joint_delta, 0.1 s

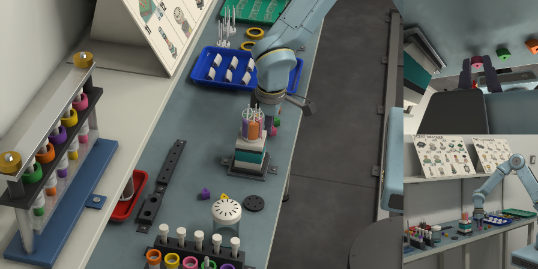R joints -3 29 29 115 -33 48 33, 464 190 36, 0 0 -100, -1 -100 0, 20. Torso joints 399. Camera 310 1399 1001, 19 -75 -63, -97 -25 0

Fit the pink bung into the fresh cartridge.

R532470551478492569344497
